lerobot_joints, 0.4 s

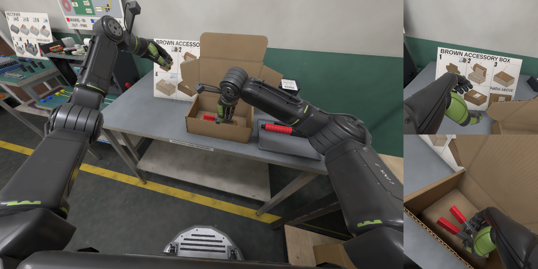R joints 81 22 -72 90 56 -93 64, 546 -57 56, -17 1 -98, 98 -4 -18, 29, tips 15 24 124, 20 70 126, 4 66 124, -13 68 122, -28 65 109. L joints 82 22 -30 49 64 -72 34, 719 178 230, 10 -70 -71, -99 -14 0, 60, tips 15 -9 124, 21 -84 126, 4 -84 125, -12 -85 122, -27 -87 109. Torso joints 283. Base. Camera 103 4 450, 67 3 -74, 5 -100 0
{"right_j1.pos": 80.9, "right_j2.pos": 22.2, "right_j3.pos": -72.2, "right_j4.pos": 90.2, "right_j5.pos": 56.3, "right_j6.pos": -93.0, "right_j7.pos": 64.4, "right_grip.pos": 30, "right_thumb_x.pos": 15.0, "right_thumb_y.pos": 24.3, "right_thumb_z.pos": 123.6, "right_index_x.pos": 20.4, "right_index_y.pos": 70.4, "right_index_z.pos": 125.6, "right_middle_x.pos": 4.3, "right_middle_y.pos": 66.5, "right_middle_z.pos": 124.4, "right_ring_x.pos": -12.8, "right_ring_y.pos": 67.7, "right_ring_z.pos": 121.9, "right_little_x.pos": -28.1, "right_little_y.pos": 65.5, "right_little_z.pos": 109.1, "left_j1.pos": 81.7, "left_j2.pos": 21.9, "left_j3.pos": -29.7, "left_j4.pos": 49.3, "left_j5.pos": 63.6, "left_j6.pos": -72.2, "left_j7.pos": 34.3, "left_grip.pos": 62, "left_thumb_x.pos": 14.6, "left_thumb_y.pos": -9.3, "left_thumb_z.pos": 124.4, "left_index_x.pos": 20.9, "left_index_y.pos": -84.1, "left_index_z.pos": 125.7, "left_middle_x.pos": 4.1, "left_middle_y.pos": -84.2, "left_middle_z.pos": 125.3, "left_ring_x.pos": -12.4, "left_ring_y.pos": -84.9, "left_ring_z.pos": 121.6, "left_little_x.pos": -27.4, "left_little_y.pos": -86.8, "left_little_z.pos": 109.2, "t1.pos": 282.6, "forward.pos": 0.0, "left.pos": 0.0, "turn_left.pos": 0.0}

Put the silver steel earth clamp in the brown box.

{"right_j1.pos": 78.8, "right_j2.pos": 22.7, "right_j3.pos": -75.3, "right_j4.pos": 90.2, "right_j5.pos": 54.5, "right_j6.pos": -89.2, "right_j7.pos": 65.7, "right_grip.pos": 15, "right_thumb_x.pos": 15.4, "right_thumb_y.pos": 54.9, "right_thumb_z.pos": 112.6, "right_index_x.pos": 20.0, "right_index_y.pos": 51.7, "right_index_z.pos": 120.0, "right_middle_x.pos": 4.7, "right_middle_y.pos": 59.5, "right_middle_z.pos": 121.6, "right_ring_x.pos": -12.1, "right_ring_y.pos": 62.2, "right_ring_z.pos": 120.5, "right_little_x.pos": -28.2, "right_little_y.pos": 65.7, "right_little_z.pos": 109.2, "left_j1.pos": 81.9, "left_j2.pos": 21.9, "left_j3.pos": -29.7, "left_j4.pos": 49.1, "left_j5.pos": 63.6, "left_j6.pos": -72.4, "left_j7.pos": 34.3, "left_grip.pos": 62, "left_thumb_x.pos": 14.5, "left_thumb_y.pos": -9.6, "left_thumb_z.pos": 124.3, "left_index_x.pos": 20.9, "left_index_y.pos": -84.3, "left_index_z.pos": 125.7, "left_middle_x.pos": 4.1, "left_middle_y.pos": -84.8, "left_middle_z.pos": 125.4, "left_ring_x.pos": -12.4, "left_ring_y.pos": -84.5, "left_ring_z.pos": 121.6, "left_little_x.pos": -27.3, "left_little_y.pos": -86.9, "left_little_z.pos": 109.2, "t1.pos": 280.5, "forward.pos": 0.0, "left.pos": 0.0, "turn_left.pos": 0.0}
